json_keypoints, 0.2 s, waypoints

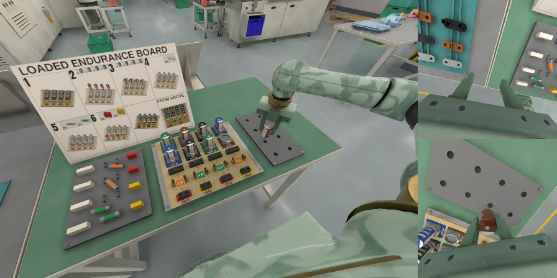R 432 -392 75, 0 0 -100, -78 -63 0, 34. L 415 435 164, 0 0 -100, 1 -100 0, 58. Base. Head -23 50. Camera 143 -30 496, 60 -25 -76, -39 -92 0
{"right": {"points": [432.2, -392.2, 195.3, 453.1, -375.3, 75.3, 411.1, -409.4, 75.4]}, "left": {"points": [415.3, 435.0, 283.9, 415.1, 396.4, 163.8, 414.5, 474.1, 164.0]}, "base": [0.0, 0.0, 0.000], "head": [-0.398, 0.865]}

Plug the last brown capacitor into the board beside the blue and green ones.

{"right": {"points": [450.7, -347.7, 203.8, 462.6, -329.5, 83.7, 438.4, -366.5, 83.8]}, "left": {"points": [414.4, 435.9, 283.5, 414.5, 396.9, 163.6, 414.4, 474.7, 163.5]}, "base": [0.2, 0.5, 0.000], "head": [-0.397, 0.865]}
